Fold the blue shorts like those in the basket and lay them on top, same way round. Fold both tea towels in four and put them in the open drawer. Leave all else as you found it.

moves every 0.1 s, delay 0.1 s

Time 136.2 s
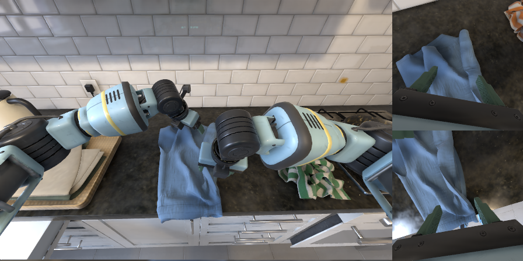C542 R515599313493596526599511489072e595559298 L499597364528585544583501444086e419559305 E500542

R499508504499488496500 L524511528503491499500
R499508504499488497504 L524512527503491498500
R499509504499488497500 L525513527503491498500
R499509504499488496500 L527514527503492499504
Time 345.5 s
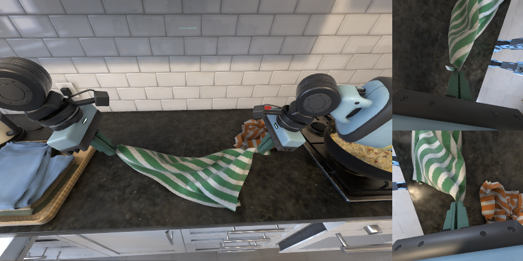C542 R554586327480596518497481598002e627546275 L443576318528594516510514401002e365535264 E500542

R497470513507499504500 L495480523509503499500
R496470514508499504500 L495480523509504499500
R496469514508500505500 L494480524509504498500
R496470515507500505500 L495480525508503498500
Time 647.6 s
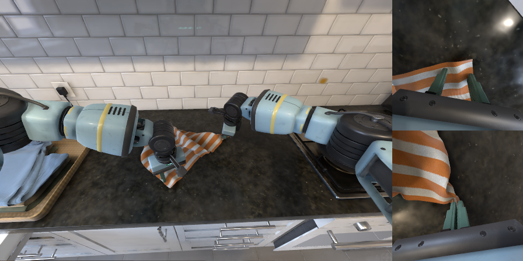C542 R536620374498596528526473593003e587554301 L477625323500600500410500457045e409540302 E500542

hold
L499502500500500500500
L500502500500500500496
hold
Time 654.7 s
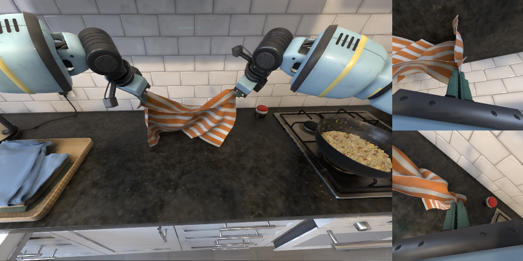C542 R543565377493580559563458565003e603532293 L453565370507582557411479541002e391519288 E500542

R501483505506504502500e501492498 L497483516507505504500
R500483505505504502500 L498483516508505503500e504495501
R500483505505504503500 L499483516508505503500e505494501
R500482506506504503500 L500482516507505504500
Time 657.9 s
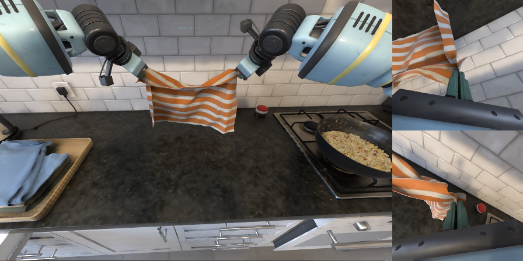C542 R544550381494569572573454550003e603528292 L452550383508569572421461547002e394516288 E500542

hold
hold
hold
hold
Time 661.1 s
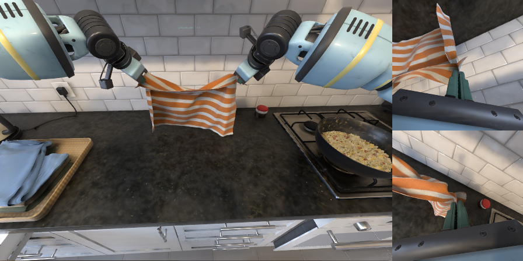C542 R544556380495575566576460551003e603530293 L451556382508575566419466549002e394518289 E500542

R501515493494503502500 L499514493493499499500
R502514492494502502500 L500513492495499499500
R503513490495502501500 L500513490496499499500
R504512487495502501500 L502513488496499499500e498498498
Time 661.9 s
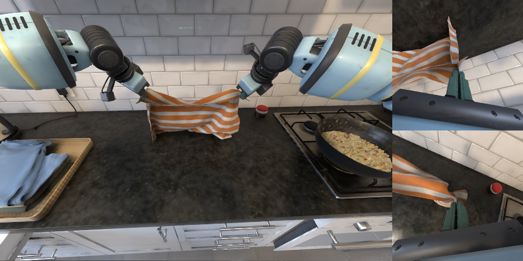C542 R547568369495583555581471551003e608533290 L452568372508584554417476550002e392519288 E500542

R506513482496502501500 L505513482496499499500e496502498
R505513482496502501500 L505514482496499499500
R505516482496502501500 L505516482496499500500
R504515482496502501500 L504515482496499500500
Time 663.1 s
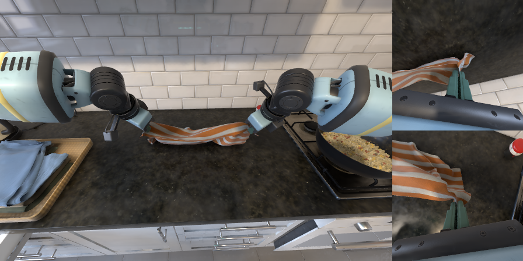C542 R552588344495591541586483548003e621541282 L457587346508591541414486549002e387523286 E500542

R501516480497501501500e506503494 L501517480496499500500
R500516480496502501500 L500516481496499500500
R500516480496502501500 L500515481496499500500
R500516480497501500500 L500515480497500499500
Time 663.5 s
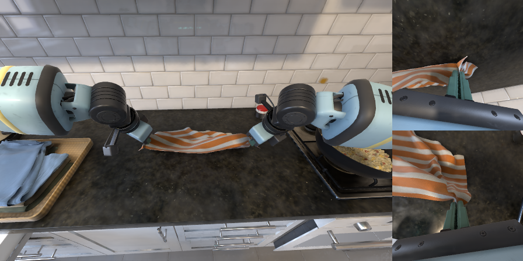C542 R552595335494593537587487547003e623543279 L457595338508593536413488548002e385525286 E500542

R500515481497501500500 L499515480497500499500
R499515480496501501500 L499516480496499500500
R499515480496501501500 L499516480496499500500
R500515481496501501500 L500515481497499500500
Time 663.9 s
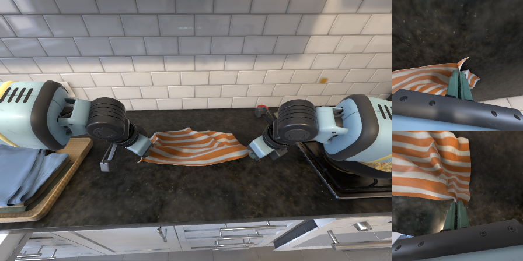C542 R551601327494594532588490546003e625546278 L457602329508595531413491548002e383529285 E500542

R500514481496502500500 L500514481497499500500
R500514482497502500500 L500514481497499499500
R500514482497501500500e503503497 L499514482497499499500e498503499
R499514481497501501500 L499514482496500500500
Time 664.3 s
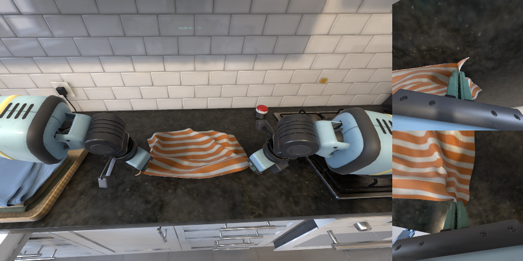C542 R551608318494596528589492545003e626549276 L457608321508596527412494547002e382531285 E500542

R500513482497501501500 L500513482497500500500
R500514482497501501500 L500514482497499500500
R499513483497501500500 L499513483497499500500
R500512484497501500500 L499511484497500500500
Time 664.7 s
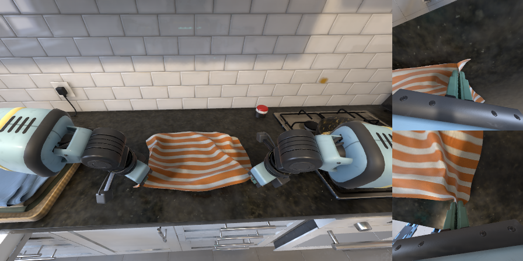C542 R551614311494597524590495544003e627551275 L456614313508597523412496547002e382533285 E500542

R500510485497501500500 L500510485497500500500
R500509486497501500500 L500509486497500500500
R500508487 L500509486
R500508487498500501500 L500508487498500500500
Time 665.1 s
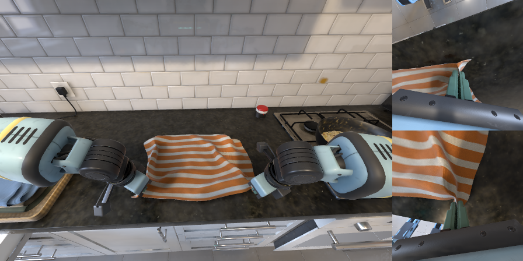C542 R551618304494598520590496543003e628554274 L456618307508598520412498547002e381536285 E500542

R500507488 L500507488
R500506489498500500500 L500506489498500500500
R500505490 L500505491
R499503494 L500503495
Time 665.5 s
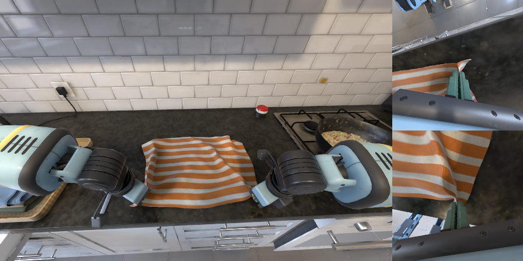C542 R551620300494598518590498543003e628555273 L456621302507598517412498547002e381538285 E500542

hold
R500500500
hold
R500501500499500500500 L500501500499499500500
R500503500497501499500 L500503500496499501500
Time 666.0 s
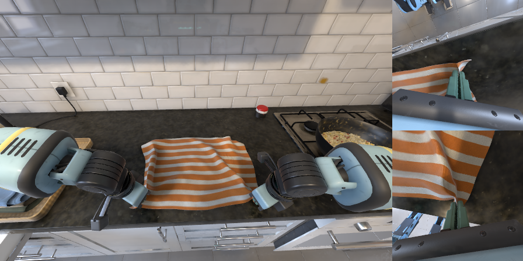C542 R551621299494598517590498543003e628556273 L456621302507598517411499546002e381538285 E500542

R500505499494501498500e494497508 L500506500494499502500
R500507499492502497500 L500507500493498503500
R500507499492502497500 L500507499492498503500e510498508
R500506498492502498500 L500506499492498503500
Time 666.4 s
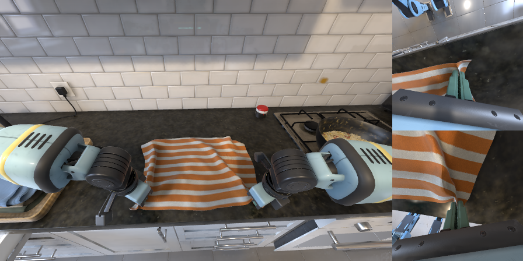C542 R551623299498600507591499541003e625555276 L456624301503600506410500544002e385538288 E500542

R500506498492501498510 L500506500493498503510
R501504499495501498506 L499505500496499502506
R503501501499500499509 L497502501499499500510
R504502502500500500500 L496502501
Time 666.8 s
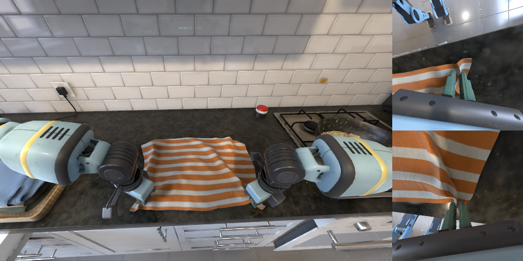C542 R551625299500600500592500540011e624555278 L456625302501600500409500543007e386538290 E500542

R504502502500500500512 L495502502500500500516
R505502502 L495502502
R505502502500500500508 L495502502500500500508
R505502502 L495502502
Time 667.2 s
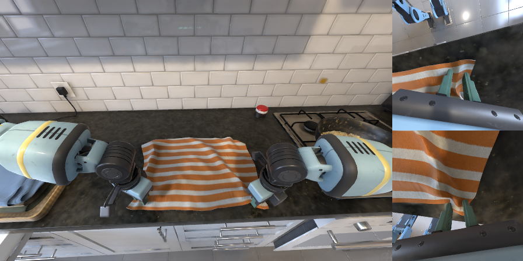C542 R553625299500600500592500540031e625555277 L454625302501600500409501542030e385538289 E500542

R504502502500500500507 L495502502500500500508
R504502503 L495502502
R504502502500500499508 L495502502500500500508
R505502502 L495502503
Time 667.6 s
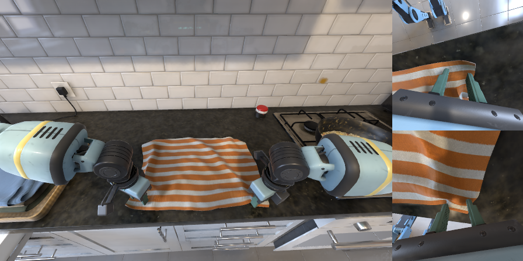C542 R554625300500600500592500540046e626555276 L452625303501600500409501542046e384538288 E500542

R505500502 L495500503
R504494502 L497494503
R502487501500500500503 L499486503500500500503
R500482500 L500481503
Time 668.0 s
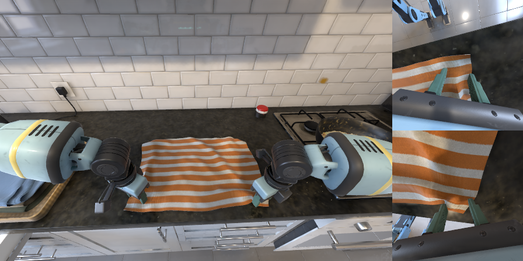C542 R556622300500600500592500540049e627554275 L451622304501600500409501542049e382537286 E500542

R500482500 L499481503
R500482501 L499482503
R501483501 L500484503
R501490500 L500490502
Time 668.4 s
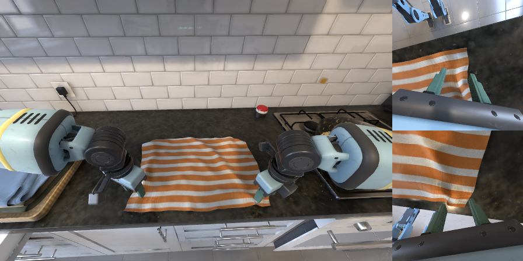C542 R556614301500600500592500540049e628551274 L451614306501600500410501543049e381533284 E500542

hold
R500500500 L500500500
hold
R498499500500501500500 L501499502
R490495499500503500500 L507493511501497500500e509492506
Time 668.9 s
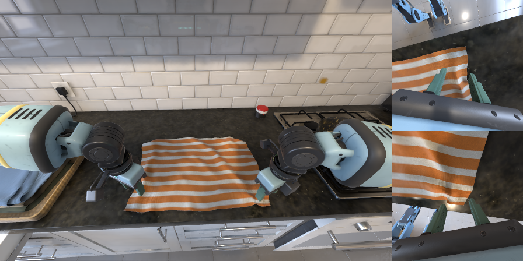C542 R556613301500600500592500540049e627550274 L451613306501600500410501543049e381533284 E500542

R481491499500504500503 L513486521502495500503
R477489499500505500500e483493518 L516483527503494500500
R476489500500505500500e480492519 L517484527503494499500
R477490499500505500500 L517486526503494499500
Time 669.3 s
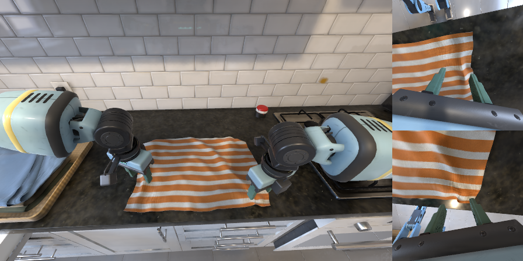C542 R546609300500600500594500533052e621548282 L458607316501600504406500535052e388528289 E500542

R477492499500505500500 L517488526503493499500
R477492499500505500500 L518489526503493500500
R477494499500505500500 L518492526502494500500
R477496499500505500500 L519495526503494499500
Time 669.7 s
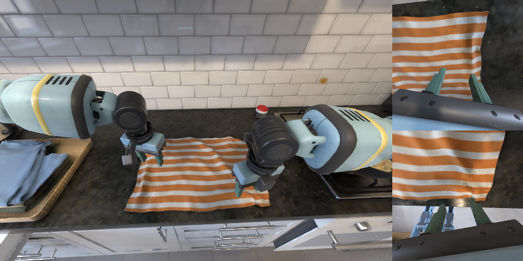C542 R536605300500600500597500526052e612546289 L466602327501600507403499525052e397527294 E500542

R478498499500505500500 L519497525503494499500e522497511
R478499499501505500500 L519498525503494499500
R478499500501504500500 L519499525503495500500
R477500500502504500500 L520501525503495500500
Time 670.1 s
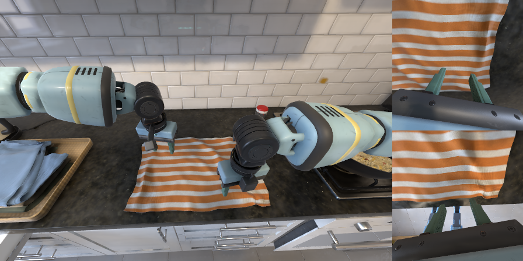C542 R527604300501600501598499519052e603546295 L474601338501599511401499517052e407527299 E500542

R478501500502504500500e479497510 L521501524502495500500
R478501500501504501500e479497509 L521502524502495500500
R478501500501504501500 L521503524503495500500
R478502499502504500500 L521505523503495499500
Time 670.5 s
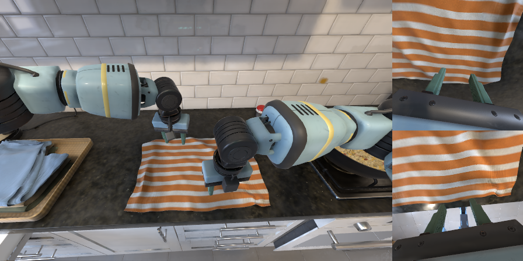C542 R517605300500600503599499513052e593546299 L483602349500599514400499509052e419529303 E500542

R478501500502504500500 L522504523503496499500
R478502500501504500500 L523506523503496500500e532507506
R479504500501504501500 L524508523503495500500e534508505
R479504500502504501500 L524509523503495500500
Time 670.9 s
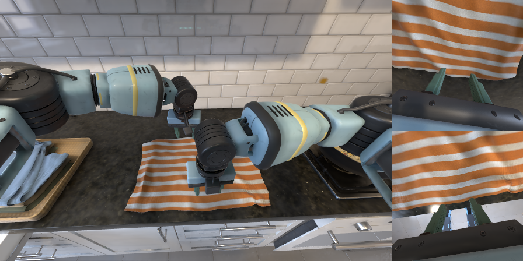C542 R507606300500600505600499506052e584546303 L493604359500598518400499502052e432533306 E500542

R480504500502504500500 L522510521503495500500
R488502500 L514506513
R496501500
L500500501
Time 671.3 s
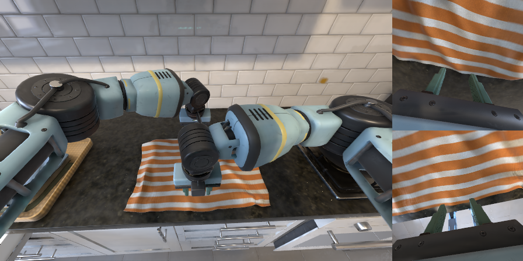C542 R502607300501600507600499503052e578547304 L500607364499598520400499497052e441537306 E500542

hold
R500502500 L500502501
R501509500 L500509502
R501517500 L500516504500500499500
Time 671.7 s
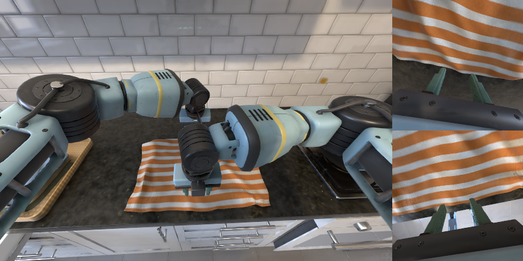C542 R502609300501600507600499503052e578548304 L500609365499598521400499497052e442539306 E500542

R502521501 L500520505
R502521502500500501500 L500520506
R502520501 L500520506
R502520500 L500519505
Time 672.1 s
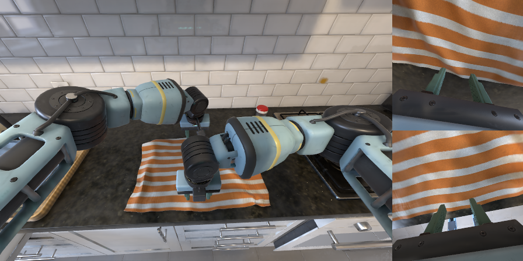C542 R503618301500600507600500503052e579554304 L500617367500598520400500497052e444545307 E500542

R501516500 L500517503e505507499
R500512500e499503500 L500513501
R500511500 L500511500
R500509500 L500511499
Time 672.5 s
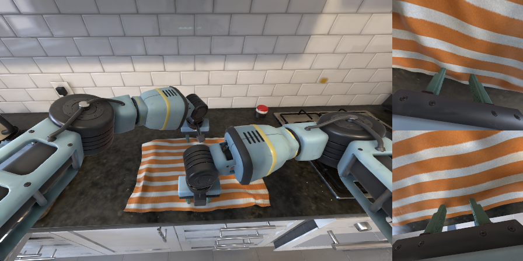C542 R503624301500600507600500503052e578556303 L500624368500598521400500497052e446548307 E500542

R500506500 L500507500
hold
hold
R500502500500500500494 L500503500500500499494
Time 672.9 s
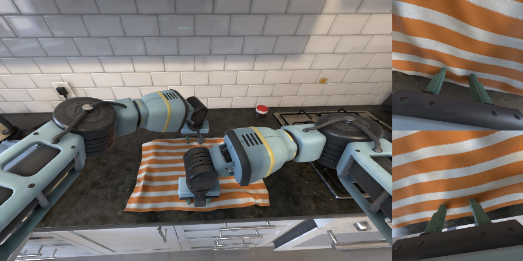C542 R503625301500600507600500503052e578557304 L500625368499598521400500497052e446549307 E500542

hold
L500503500500500500500
hold
R500502500500500500496 L500503500500500500496
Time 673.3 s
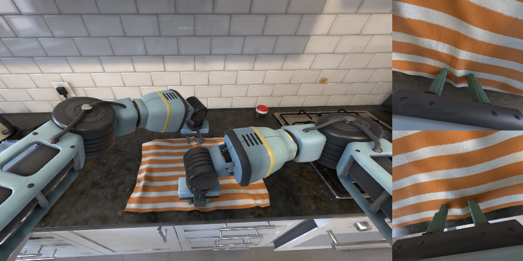C542 R503625301500600507600500503046e578557304 L499625368499598521400500497046e446549307 E500542

hold
hold
R500502500500500500494 L500503500500500500494
hold
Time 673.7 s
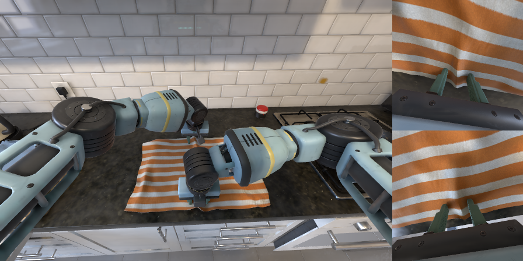C542 R503625301500600507600500503037e578557304 L499625368499598521400500497037e446549307 E500542

hold
R501502501500500500496 L500503500499500499495
hold
L500503500500500500500
